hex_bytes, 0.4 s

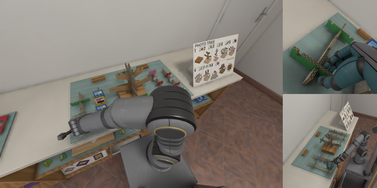R -297 527 221, -18 98 -8, -40 0 92, 17, tips 13 25 105, 17 54 106, 4 54 105. Base. Head -23 51. Camera 576, 0 78 63, 100 0 0

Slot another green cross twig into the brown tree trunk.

800800800800800800F128008538098007957FB8007BF800800800800800800
